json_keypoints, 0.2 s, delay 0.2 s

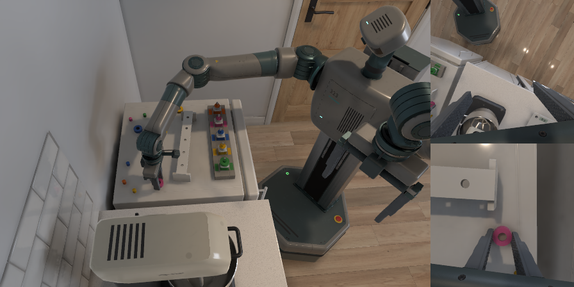R 744 -326 865, 0 0 -100, 72 69 0, 38. L 538 235 1351, 0 0 -100, 0 100 0, 128. Base. Camera 993 278 1940, -41 -45 -79, -77 64 3
{"right": {"points": [744.0, -325.8, 984.8, 723.2, -345.4, 864.8, 764.8, -305.7, 864.8]}, "left": {"points": [538.1, 234.6, 1471.0, 537.9, 308.7, 1351.1, 537.9, 160.7, 1350.9]}, "base": [0.0, 0.0, 0.000]}

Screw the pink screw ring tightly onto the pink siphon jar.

{"right": {"points": [727.1, -329.9, 1036.9, 711.2, -347.8, 916.9, 742.8, -311.5, 917.0]}, "left": {"points": [538.0, 234.6, 1470.9, 537.9, 308.7, 1351.0, 538.0, 160.7, 1350.9]}, "base": [-0.1, 0.1, 0.000]}
